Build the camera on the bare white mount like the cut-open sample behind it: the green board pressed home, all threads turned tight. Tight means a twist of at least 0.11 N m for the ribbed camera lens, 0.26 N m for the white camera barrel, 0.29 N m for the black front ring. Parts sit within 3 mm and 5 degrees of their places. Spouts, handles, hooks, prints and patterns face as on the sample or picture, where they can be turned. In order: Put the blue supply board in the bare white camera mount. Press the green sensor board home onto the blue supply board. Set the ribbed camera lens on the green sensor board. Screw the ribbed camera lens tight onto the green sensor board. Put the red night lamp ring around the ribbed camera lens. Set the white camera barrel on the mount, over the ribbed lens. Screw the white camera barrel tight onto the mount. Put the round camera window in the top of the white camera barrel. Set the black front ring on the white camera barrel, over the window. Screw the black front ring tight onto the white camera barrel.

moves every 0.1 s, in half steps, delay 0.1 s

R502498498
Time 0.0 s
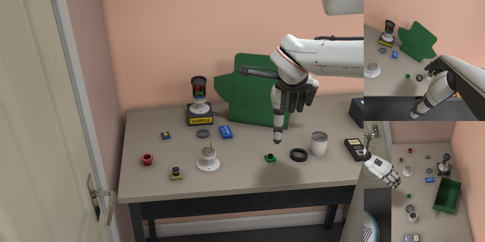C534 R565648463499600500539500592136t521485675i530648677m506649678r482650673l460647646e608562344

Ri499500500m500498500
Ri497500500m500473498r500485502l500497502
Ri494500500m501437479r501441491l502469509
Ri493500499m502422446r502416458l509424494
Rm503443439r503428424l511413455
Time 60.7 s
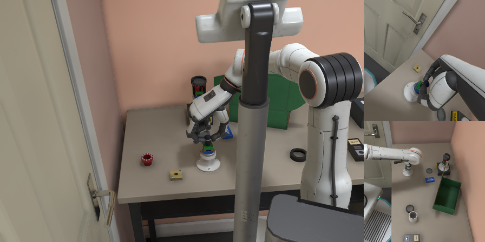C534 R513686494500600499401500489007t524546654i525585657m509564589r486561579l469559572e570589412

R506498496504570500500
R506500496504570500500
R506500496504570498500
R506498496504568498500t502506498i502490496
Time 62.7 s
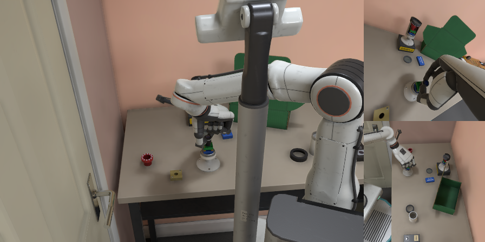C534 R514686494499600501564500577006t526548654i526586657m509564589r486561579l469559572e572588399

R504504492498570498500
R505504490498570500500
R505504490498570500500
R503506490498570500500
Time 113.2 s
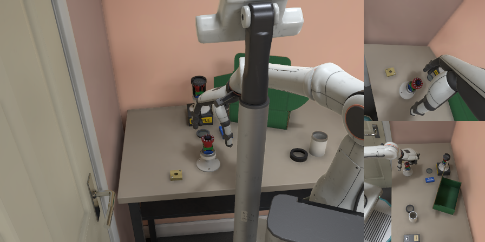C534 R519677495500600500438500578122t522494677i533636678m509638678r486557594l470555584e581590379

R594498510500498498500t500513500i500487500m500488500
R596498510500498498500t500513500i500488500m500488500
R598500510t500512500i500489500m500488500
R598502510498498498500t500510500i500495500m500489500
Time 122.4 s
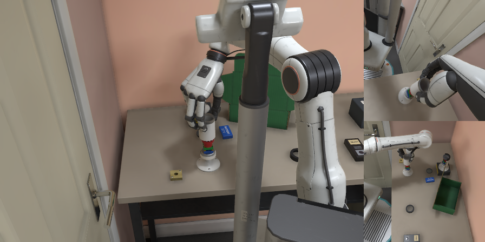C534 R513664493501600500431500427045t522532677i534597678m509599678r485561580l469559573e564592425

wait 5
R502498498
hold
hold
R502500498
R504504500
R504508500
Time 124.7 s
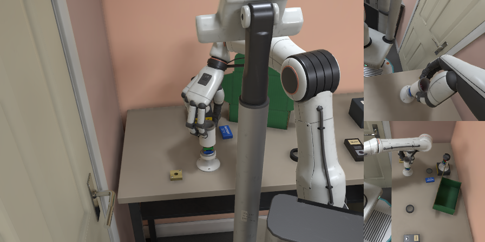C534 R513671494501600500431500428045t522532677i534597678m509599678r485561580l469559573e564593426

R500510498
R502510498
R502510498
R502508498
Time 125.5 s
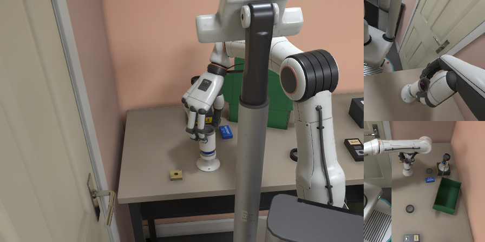C534 R513676494501600500431500428045t522532677i534597678m509599678r485561580l469559573e564593426

R500508498
R500508498
R502508498
R502510498
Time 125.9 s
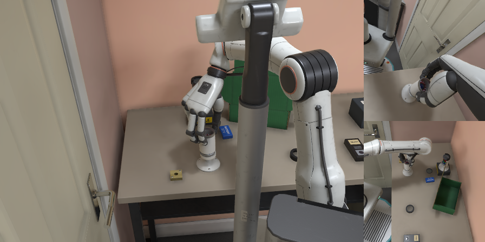C534 R513679494500600500431500428045t522532677i534597678m509599678r485561580l469559573e564593427

R502510498
R502510496
R502508496
R500498498
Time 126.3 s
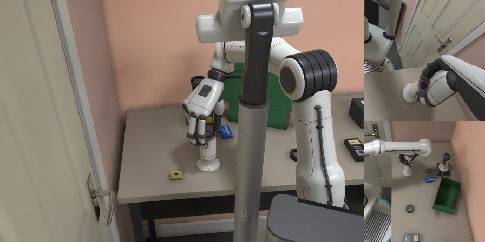C534 R513681494501600500431500428045t523531677i534597678m509598678r485561580l469559573e564593427

hold
R500498500
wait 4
R498502498
R498506498
R500510500
R500498498
hold
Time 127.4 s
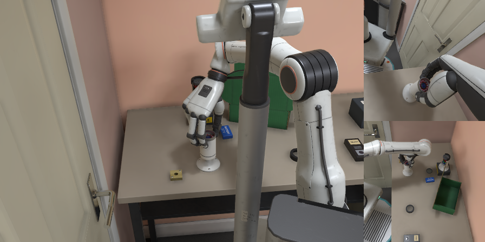C534 R513681494500600500431500428045t523531677i534596678m509598677r485561580l469559573e564593427

hold
hold
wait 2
R500498500502518502500
R500498500502538502500
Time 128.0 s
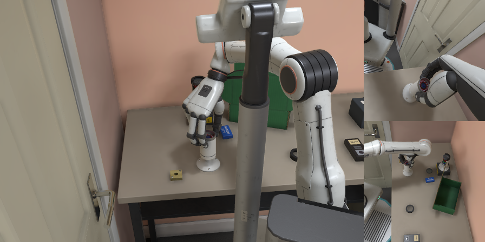C534 R513681494501600500430500429045t523531677i534596678m509598678r485561580l469559573e564593427

R500498500502560502500
R500498500500578500500
R500498500502588502500
R502498502504592502500
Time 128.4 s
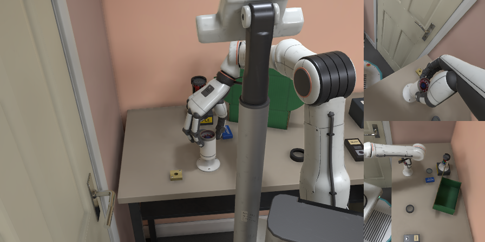C534 R513681494501600499405501470045t524531677i534596678m509598678r485561580l469559573e568590417

R502496500504586502500t499524494i497489497
R504496500504576500500
R504496500504570500500
R504496502504562500500
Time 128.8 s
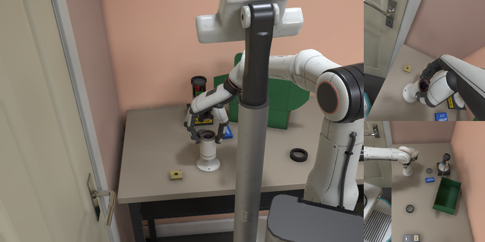C534 R513681494500600499405501532045t523532677i533597678m509599678r485561580l469559573e574588397

R504496500504556500500
R504496500504550498500
R504496500504544498500
R504496500502542498500
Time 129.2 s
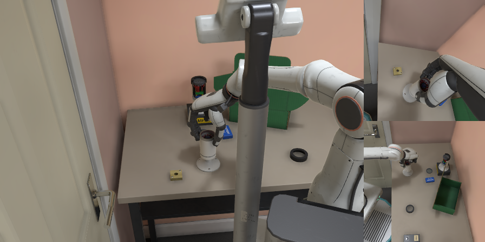C534 R513681494499600499426500568045t523532677i533597678m509599678r485561580l469559573e578589385

R506496500502542500500
R504496500502540498500
R504494500502540498500t499523495
R504494500500540498500
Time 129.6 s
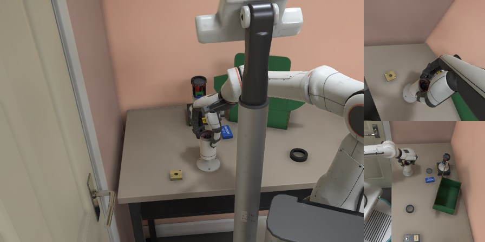C534 R513682494499600500451500587045t523532676i533598678m509599678r485561580l469559573e582590381

R504496500500540498500
R504496498500544498500
R504496498500550498500
R504496498500554498500
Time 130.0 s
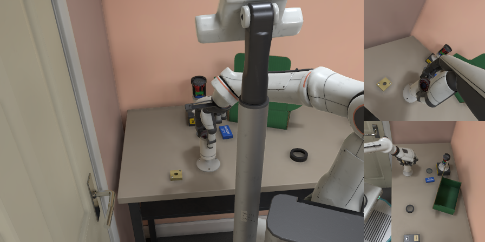C534 R513682494498600500482500598045t522533677i533598678m509600678r485561580l469559573e584590383

R506496498500566496500
R506496498500578496500
R504496498498590498500
R506496496498598498500
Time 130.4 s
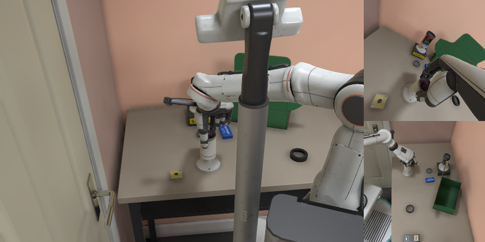C534 R513682494498600501534500594045t523533677i533598678m509600678r485561580l469559573e580588391

R506496496498600496500
R504498494496604498500
R504498494496608498500
R504498492496606498500t497522495i498487497m500486495
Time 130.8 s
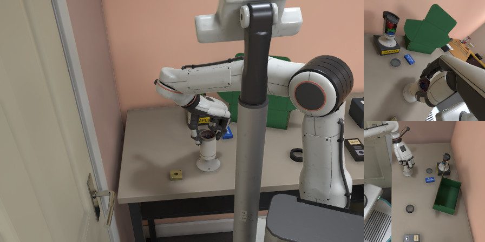C534 R514681495498600502590501544045t523532677i534598678m509600678r485561580l469559573e563589406

R502498492496610500500
R503498490496608500500
R501500490496606500500
R499500490496596502500
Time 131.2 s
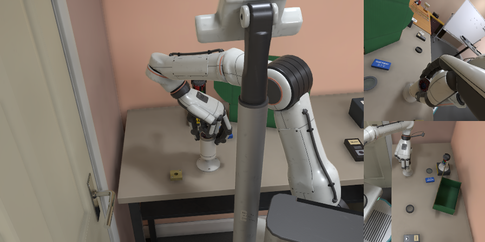C534 R514681494500600502594501466045t523531677i534597678m510598678r485561580l469559573e550595423

R498500492496584502500t498514497i499493499m499493498
R498500492496564500500t500503500i500499500m500499500
R496500492496542500500t501499500i500501500m500501500
R496500492498516502500t501499500i500502500m500502500
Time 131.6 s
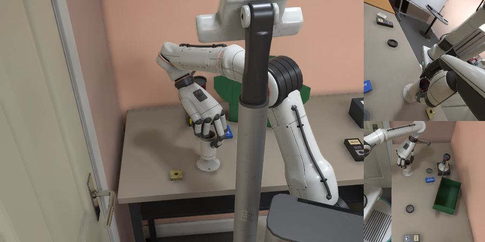C534 R514681494501600501562500421047t523529677i534597678m510599678r485561580l469559573e548600433

R498500494498498502500t500499500i500502500m500502500
R500500494498494502500t499499500i500503500m500503500
R500500496498488500500t498495499i500508500m500507500r500499502l501498503
R500498498500474500500t497495499i500508500m499507500r501495505l501497504
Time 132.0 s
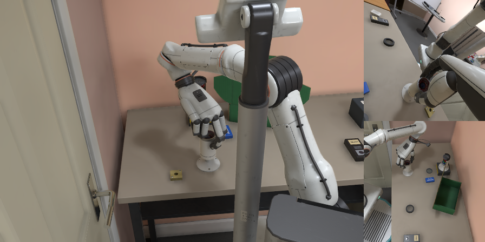C534 R514681493500600500561500421053t524527677i534600678m510602678r485561580l469559573e548600434

R500498498500456500500t497496499r500497509l501497508
R502498498500436500500t498500500r501499506l500499505
R502498498500418500500t499502500i500501500r500500504l500499504
R502496500500404500500t500502500r500500503l501500502
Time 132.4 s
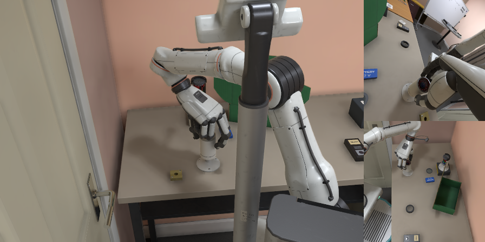C534 R514682493499600500587500451064t521523676i534607678m509608678r486558588l469556580e547598430

R502494500502398498500l501500502
R502496500502396498500t500501500r500500503l501500502
R502496498502394500500r500500503l500500503
R502496500502396500500
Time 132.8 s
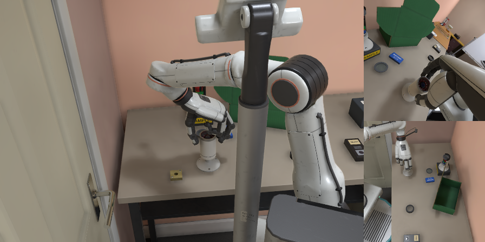C534 R514682494500600499597500526062t521524676i534608678m509608678r486557592l470556582e554592415

R502496500502396500500
R500496500500398502500
R500496500500402502500
R502496500502412502500
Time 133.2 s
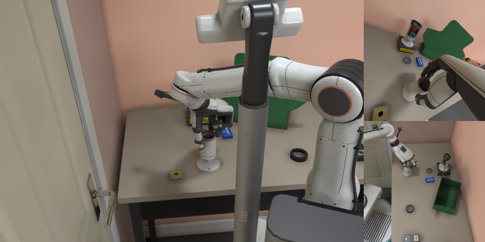C534 R514682494501600498550501587062t521525676i534608678m509608678r486557593l469556584e572588399

R502496498502418502500
R502496498502428504500
R504496500502438504500
R504496502502446504500
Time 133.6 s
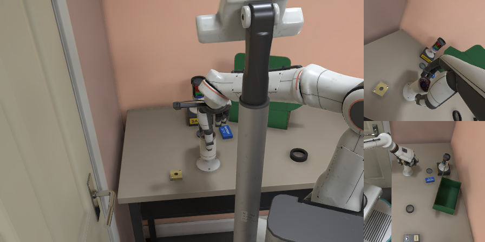C534 R514682494501600499492501600062t521525676i534608678m509608678r486557593l469556584e583589387

R504496502502454502500
R504498502502458502500
R504498500500460502500
R504496500500462504500
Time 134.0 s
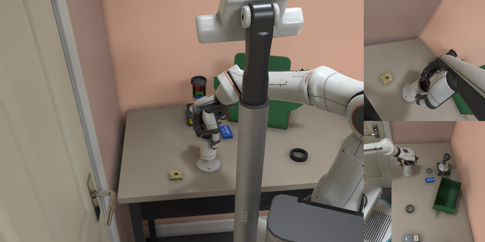C534 R514682494501600500458501591062t521525676i534608678m509608678r486557593l469556584e583590382

R502496502500460504500
R502498502500460502500
R502500502498458502500
R502500500498456502500
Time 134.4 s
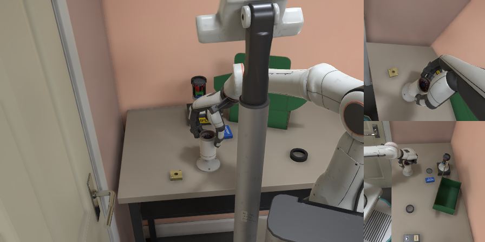C534 R513681494501600501432500573062t521525676i534608678m509608678r486557593l469556584e581589383

R502498500498452502500
R500498500498448502500
R500498500498440502500
R502500500498434502500
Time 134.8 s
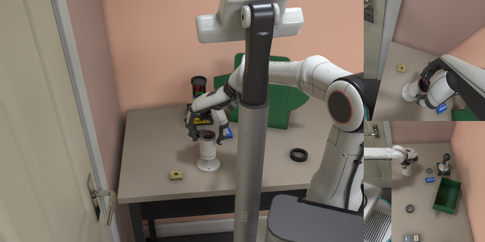C534 R513681494501600501409500542062t521525676i534608678m509608678r486557593l469556584e576588390

R502500500498428502500
R500500500496418500500
R500500498496412500500
R502500498496414500500
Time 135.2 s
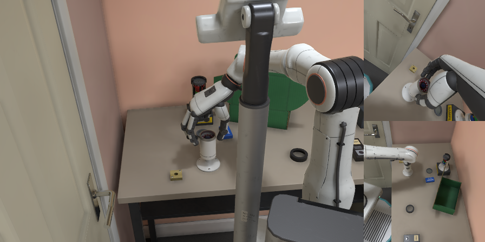C534 R513681494500600502401501485062t521525676i534608678m509608678r486557593l469556584e571588406

R502500498496416500500
R502500498496430498500
R500500498496448498500
R500500498496472498500
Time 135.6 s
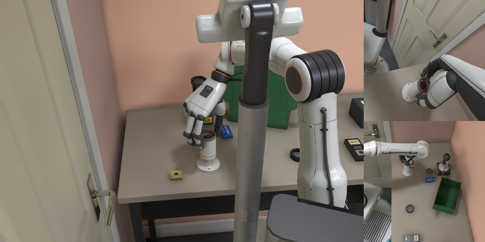C534 R513681494499600502425501433062t521525676i534608678m509608678r486557593l469556584e566592423

hold
hold
R502498498498500500500
hold
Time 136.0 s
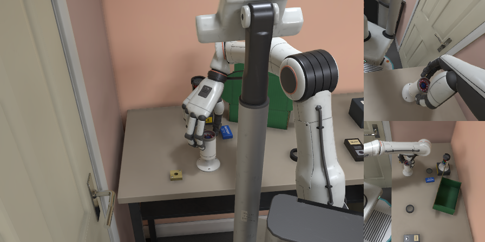C534 R513681494500600501431500428062t521525676i534608678m509608678r486557593l469556584e564593427

hold
R502498498500502500500t500501500i500498500m500498500
R502498498500504500500t500505500i500495500m500495500
R502498498500506500500i500495500
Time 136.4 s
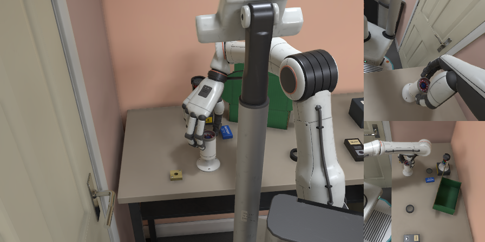C534 R513681494500600500431500428060t521525676i534607678m509607678r486557593l469556584e564593427

Rt500504500i500495500m500495500
R502498498500504500500t500499500i500495500m500495500
R500498498500508500500i500495500m500495500
R500498498500520500500i500495500m500495500
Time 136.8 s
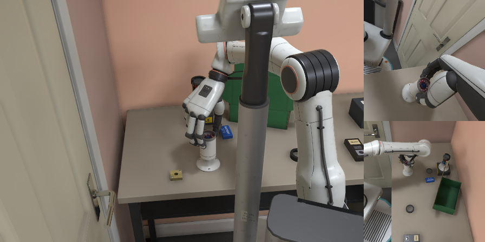C534 R513681494500600500428500431051t521528677i534600678m509600678r486557593l469556584e564593426

R502498498500538500500i500494500m500495500
R504498500502560500500i500499500m500499500
R504498500502576500500t501511499i499496499m500496499r500500499l501500499
R504498500502586500500t502521496i498491497m499491496r500500496l501501496
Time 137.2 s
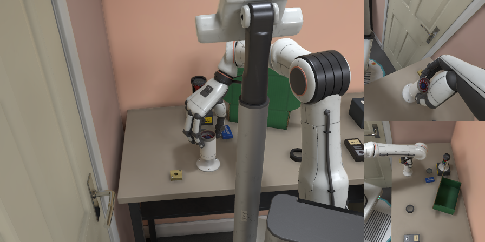C534 R513681494501600499409500459049t521527676i534597678m509598678r486557593l469556584e567591420

R504496502504588502500t502528494i498487496m499486495
R504496500506584502500i498487496r500500496l501501496
R504496500506576500500t502526494i498485496m500485495r500500496l501501497
R504494500504570500500r500500496l501501497
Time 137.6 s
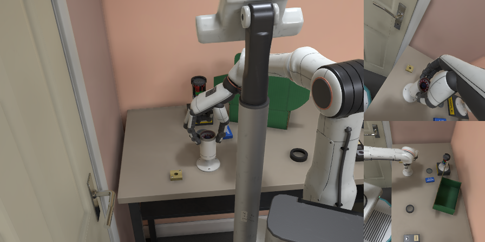C534 R513682494500600499402501521045t521531676i534597678m509598678r486557589l470557580e573588401

R504494500504562500500r500501496l500501497
R506494500504556500500r499501496l500500497
R506494498504552498500r499501496l500500497
R506494498504546498500r499501496l500501497
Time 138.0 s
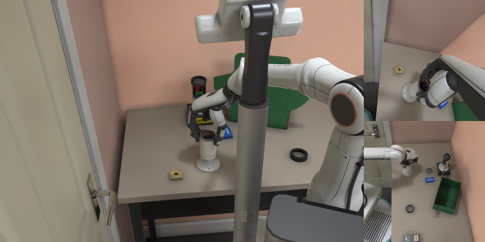C534 R513682494500600499422501562045t521531676i534597678m509598678r486558584l470558576e577588388

R504494498502544498500
R504494498502542500500r500502498l500501498
R504494498502540500500
R504494498502540498500
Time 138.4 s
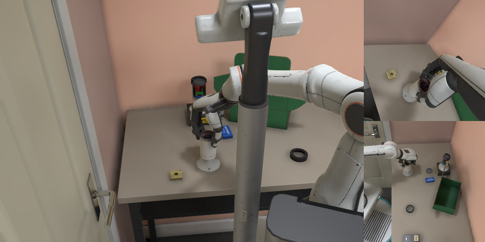C534 R513682494499600499446500584045t521532676i534597678m509598678r486559580l469559573e581589382

R504494498502542498500r499502499
R504494496502542498500
R504494496500546498500
R504494496500550498500
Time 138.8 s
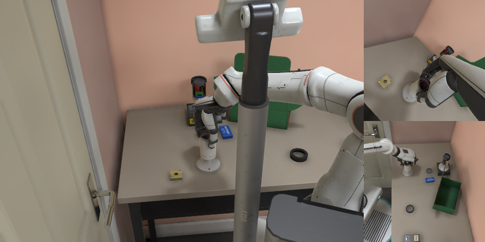C534 R513682494499600500476500597045t521532676i534597678m509599678r485561580l469559573e584590382

R504494496500554498500
R504494496500568498500
R504494494500584498500
R502494494500596496500
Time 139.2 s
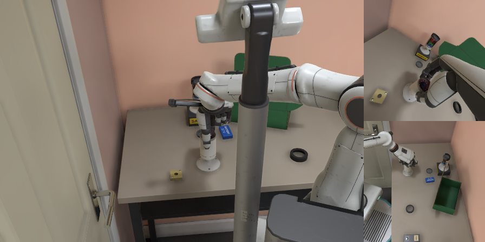C534 R514682494498600500523500597045t523532676i534598678m509599678r485561580l469559573e582589389

R502496494498600496500t500524494m499484494
R502496494498604498500
R502496494498606498500
R502496492498606498500
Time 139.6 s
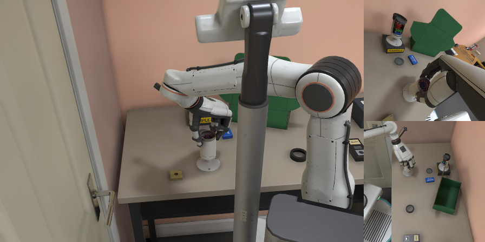C534 R514682494499600501583501555045t523532676i534597678m509598678r485561580l469559572e566588404

R502496492498608498500
R502498492498608500500t498525494
R500498492496606500500
R500498492496602500500
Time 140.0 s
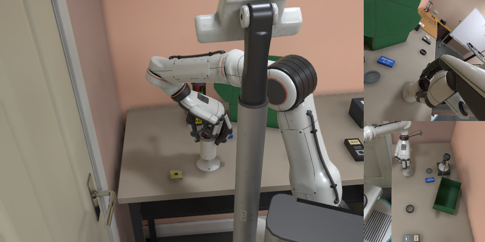C534 R514682494500600502598501478045t523531676i534597678m509597678r485561580l469559572e551594420

R498498492498594500500t498525494i498486497m500487496
R498498492498576500500t499512498i499494499m500494498
R498498492498558502500t501500500i500501500m499500500
R498498492498532502500t501499500m500501500
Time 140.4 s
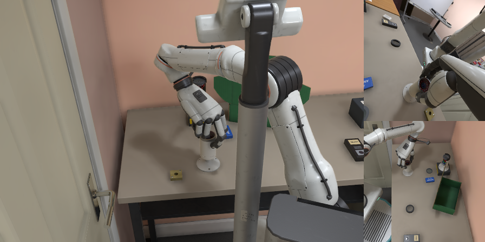C534 R514682494501600501566500424046t521530676i534596678m509597678r485561580l469559572e547599433

R498498494498508502500t501499500i500502500m500502500
R500498496498496500500t500499500i500503500m500503500
R500498496500494500500t499498500i500504500m500504500
R500500498500484500500t498494500i500510500m500509500r500500504l500500503
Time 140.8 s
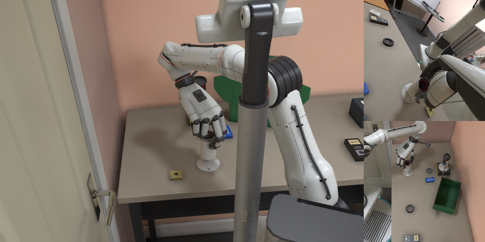C534 R514681493500600500560500420052t523527677i534599678m509600678r485561580l469559572e548600434

R502498498500468500500i499508500r500499506l501497507
R502498498500448500500t499497500r500498505l501498505
R502496498500428500500t499502500r500497508l501497507
R502498500500412500500r500499505l501499506
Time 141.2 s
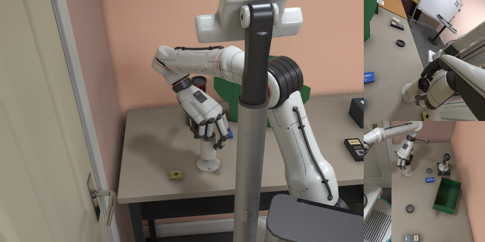C534 R514682493500600500581500442065t522522677i534608678m509608678r485559586l469557578e547599431

R502496500500400500500r500501504
R502496498502396498500r500500503
R502496498502394500500l501500501
R502496500500392500500r500498503
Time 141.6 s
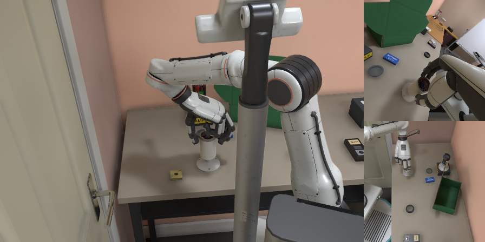C534 R514682493500600499599500514062t521524677i534608678m509608678r486559592l469556584e552593418

R502494500502394500500
R500496500502394500500
R500496500502396502500
R502496500502404502500
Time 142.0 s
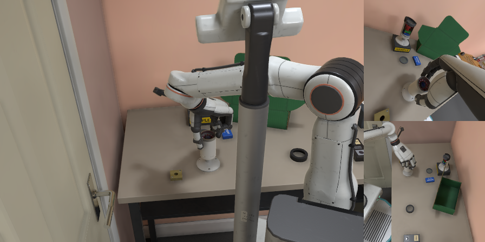C534 R514682494501600499558501581062t521524677i534608678m509608678r486557594l470556584e569588401

R502496498502418502500
R502496500502424502500
R502496500502434504500
R504496500502444504500
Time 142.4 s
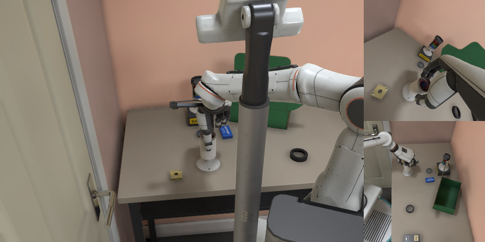C534 R514682494502600499499501600062t521524677i534608678m509608678r486557594l470556584e582589388

R504498500502450504500
R504498500500456502500
R504496502500460502500
R502496502500462504500
